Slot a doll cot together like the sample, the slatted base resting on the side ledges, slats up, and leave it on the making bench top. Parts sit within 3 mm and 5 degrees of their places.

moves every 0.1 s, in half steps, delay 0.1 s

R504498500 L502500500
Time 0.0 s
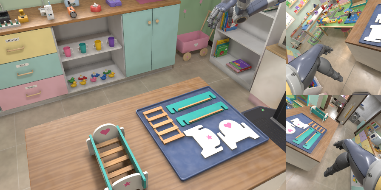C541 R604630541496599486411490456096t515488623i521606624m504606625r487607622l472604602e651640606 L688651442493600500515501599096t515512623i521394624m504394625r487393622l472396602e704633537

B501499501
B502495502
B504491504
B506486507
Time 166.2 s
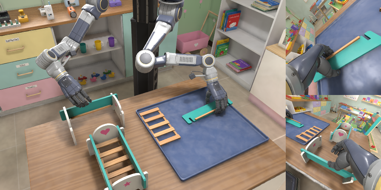C541 R435675447540591515553491415034t515522624i521572626m504571625r487572622l473574609e399656533 L587704461501600498456502590056t516490624i521420625m504420625r487420621l472421609e502650485

Le507568566
Le513566567
Le519562569
Le525558570
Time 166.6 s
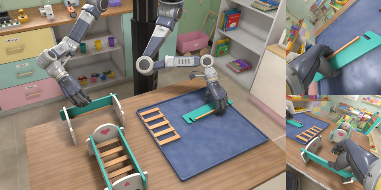C541 R435675447540591515553491416034t515522624i521572626m504571625r487571622l473574609e399656533 L587704461501600498456502590056t516490624i521420625m504420625r487420621l472421609e504665499

Le531552572
Lt498487499r501502500l501501500e537546571
Le541540571
Le547536571
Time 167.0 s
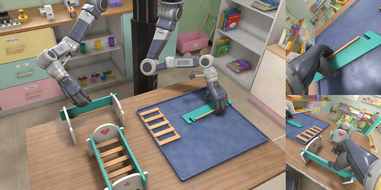C541 R435675447540591515553491416034t515522624i521572626m504571625r487572622l473574609e399656533 L587704461501600498456502590056t515490624i521420625m504420625r488420622l473421609e510677515

Le549530567
Le551524561
Le548516555
Le541510545
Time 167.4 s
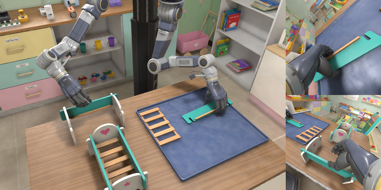C541 R435675447540591515553491416034t515522624i521572626m504571625r487572622l473574609e399656533 L587704461501600498456502590056t515490624i521420625m504420625r488420622l473421609e521683529

Le533506534
Le526504524
Le519502519
R510496497504506498500
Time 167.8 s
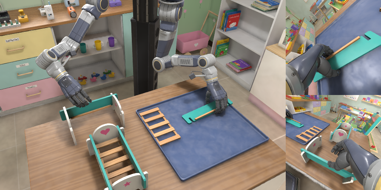C541 R435675447540591515553491416034t515522624i521572626m504571625r487572622l473574609e399656533 L587704461501600498456502590056t515490624i521420625m504420625r488420622l473421609e528685537

R529488492511516491500 L500498502e506500506
R543480489515524487500 L500494502e504500500
R549478486517526485500 L500488502e502500494
R551478486517526485500 L498482500498500502500
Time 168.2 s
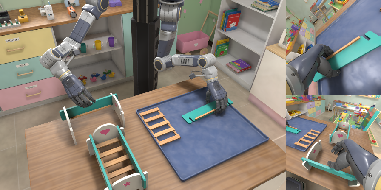C541 R442672444548586517541495409034t515522624i521572626m504571625r487571622l473574609e401656532 L587704461501600498456502590056t515490624i521420625m504420625r488420622l473421609e530685538

R549478486519528485500 L494476498498498502500
R547480489519528483500e511500491 L484470495496494504500t500487500r500502500l500501500
R547480489517528483500 L473466492495492508500
R549480488517528485500 L463462487493488513500
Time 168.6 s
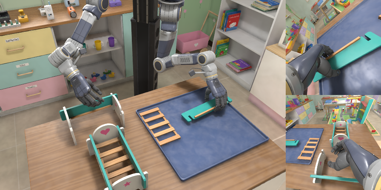C541 R454667441562577517521505402034t515522624i521572626m504572625r487572622l473574609e404656529 L584699460499600496453503588056t515490625i521420625m504420625r488420622l473421609e529685536

R549478488517528485500 L453460481491484515500
R549480488519528483500 L444458478491482517500
R549482488519528483500 L438456476489480521500
R549486488517528485500 L434456475487478521500
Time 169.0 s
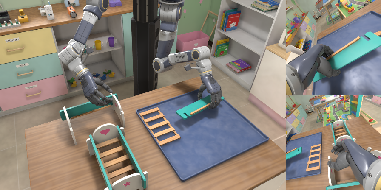C541 R465663438574566513502517402034t515522624i521572626m504572625r487572622l473574609e408657527 L573690455488599489442502582056t515490625i521420625m504419625r488420622l473421609e528685534

R549488488517528485500 L434458475487478521500
R549490490519526483500 L434460475487480521500
R549494490517526483500 L434462475489478521500
R549496488517528485500 L432468475489478521500
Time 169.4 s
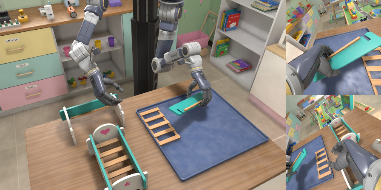C541 R475660435582557506487530405034t515522624i521572626m504572625r487572622l473574609e414657525 L560682450477595478431500572056t515490625i521420625m504419625r488420622l473421609e526685532

R551496490519528485500e523496488 L430472473488478523500
R551496490519528485500e523494488 L432476473488478523500
R549496490517528485500 L430478473487478521500
R549494488517528483500 L430482475487478521500
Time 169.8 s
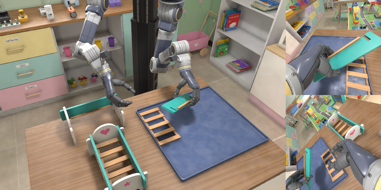C541 R487660431588547496472545415034t515522624i521572626m504572625r487572622l473574609e419657523 L545676443467588466420493560056t515490625i521420625m504419625r488420622l473421609e522684530

R549496490519528483500 L432484475487478521500
R551496490519528485500 L438484476487480519500
R551496490517528485500 L447486482489484517500
R547496491517526485500 L459488487493488515500
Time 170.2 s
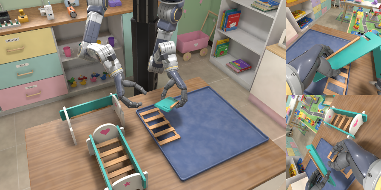C541 R499658427591536481461561431034t515522624i521572626m504572625r487572622l473574609e427656520 L529672436461578451412485546056t515490625i521420625m504419625r488420622l473421609e519683530

R540494493515522487500 L471492492495492508500
R530496496511516491500 L484496495496494504500
R520498499506510494500
R512498501504506496500 L498496502
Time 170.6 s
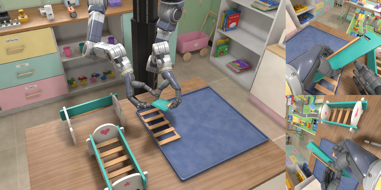C541 R507658425591531471458571444034t515522624i521572626m504572625r487572622l473574609e434654518 L523671433459573446411481541056t515490625i521420625m504419625r488420622l473421609e517683530

Lt501488499m499503500l499501500
hold
hold
hold
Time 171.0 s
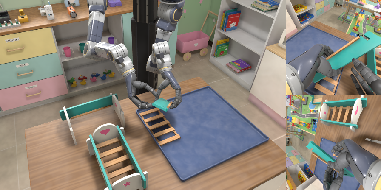C541 R508658425590530469458572445034t515522624i521572626m504572625r487572622l473574609e436653517 L523670434459573446411481541056t516490625i521419625m503420625r488420622l472421609e517682529

hold
R498498502 Lt499488499l500502500
R496498502
hold
R498498504
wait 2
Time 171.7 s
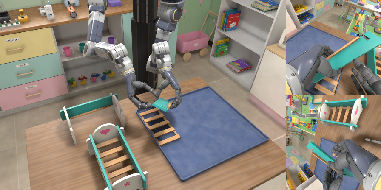C541 R508658425590530469458572445034t515522624i521572626m504572625r487572622l473574609e436653517 L523670434459574446411481541056t516490625i521419625m503420625r488420622l472422609e517682529

R506500500
R514504497502498500500
R525508492504496500500
R533510490 Lt498487498m501503499l501501500
R529510492
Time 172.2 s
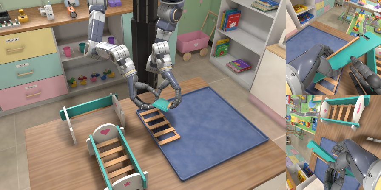C541 R511659424591530471459573446034t515522624i521572626m504572625r487572622l473574609e438652516 L523670434459574446411481541056t516490625i521419625m503420625r488420622l472422609e517682529

R520506497500500500500
R510502499
hold
hold
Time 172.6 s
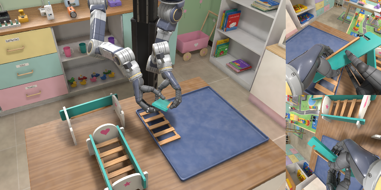C541 R516661422591530472459573446034t515522624i521572626m504572625r487572622l473574609e442649515 L523670434459573446411481541056t515490624i521420625m504420625r488420622l473421609e517683530

Rt500504500i500495500m500497501r500496500l500497500
R498498504t500506500i500493500m500496501r500495500l500495500
Ri500493500m500495500r500494500
Rt500505500i500493500m500494500r500494500l500495500
Rt500504500i500493500m500494500r500494500l500495500
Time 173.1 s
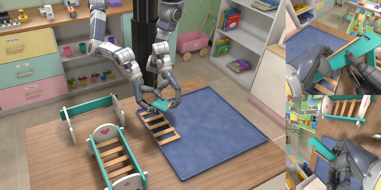C541 R516661422591530472459573446025t515527624i521566626m504568626r487567622l473569609e442650515 L523670434459574446411481541056t515490624i521420625m504420625r488420622l473421609e517683529

Rt500504500i500493500m500494500r500494500l500495500
Rt500504500i500493500m500494500r500494500l500495500
Rt500504500i500493500m500494500r500494500l500495500
Rt500504500i500493499m500494500r500494500l500495500
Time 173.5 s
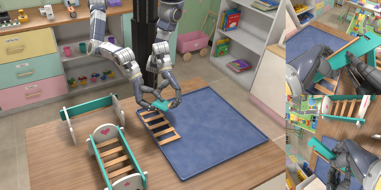C541 R516661422591530472459573446012t515532624i521558626m504560626r487559622l472564609e442650515 L523670434459573446411481541056t515490624i521420625m504420625r488420622l473421609e517682529

Rt500505500i500498499m500494500r500494500l500495500
Rt499500500m500494500l500494500
Rt500507498i500493498m500499499r500494500l500491500
Rt501513496i499489497m501498498r501497499
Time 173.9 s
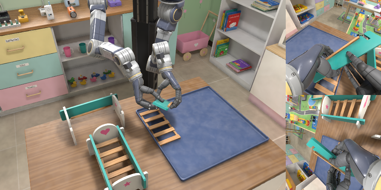C541 R516661422591530472459573446006t515533625i521555626m504554626r487553622l472557609e442650515 L523670434459573446411481541056t515490624i521420625m504420625r488420622l473421609e517683530

Rt502520493i499487496m501497497r501496498
Ri499489496r501495498
Rt502520493i499488496m500496499r501496498l501498499 L498500502t499490500i501505500m500502500r499502500
Lt500496500i500502500m500501500r500501500l500501500
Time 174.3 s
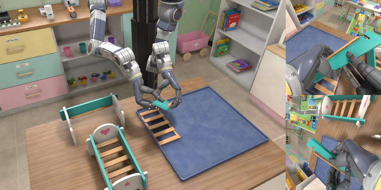C541 R516661422591530472459573446004t516534625i521553626m504553625r487552622l472551610e442650515 L523670434459573446411481541056t515490624i521420625m504420625r488420622l473421609e517683530

Ri499487495r501496498 L498498504t500501500i500499500m500499500r500499500l500499500
L500496504t500502500i500498500m500498500r501498500l500498500
L500496504t500503500i500497500m500496500r500496500l500497500
L502494506t500504500i500496500m500496500r500495500l500495500
